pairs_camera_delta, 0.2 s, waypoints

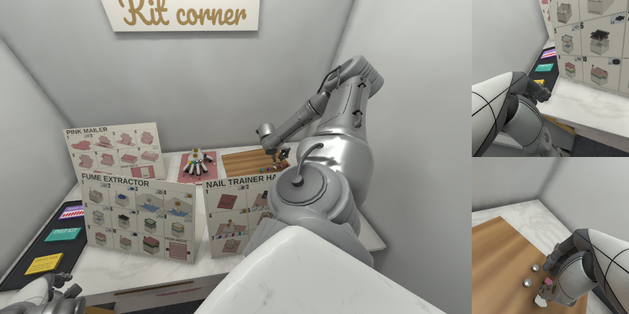R 235 9 883, 0 75 66, 92 -26 29, 23, tips 15 31 135, 26 70 135, 7 70 136, -11 43 72. L -413 356 393, 0 75 66, 80 40 -46, 104, tips 9 10 133, 25 -112 135, 6 -113 135, -11 -113 131. Base. Head -53 41. Camera 660, 0 -75 -66

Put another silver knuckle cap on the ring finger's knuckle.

R: position x=-4 y=+1 z=+7 rotation rx=+0.0 ry=+0.0 rz=-0.1 grip=-1 thumb thumb_x=+0 thumb_y=+0 thumb_z=+0 index index_x=+0 index_y=-1 index_z=+0 middle middle_x=+0 middle_y=+0 middle_z=+0 ring ring_x=+0 ring_y=+0 ring_z=+0 | L: position x=+0 y=+0 z=+0 rotation rx=+0.0 ry=+0.0 rz=+0.0 | base forward=+0 left=+0 turn_left=+0.0 | head pan=+0.1 tilt=+0.0
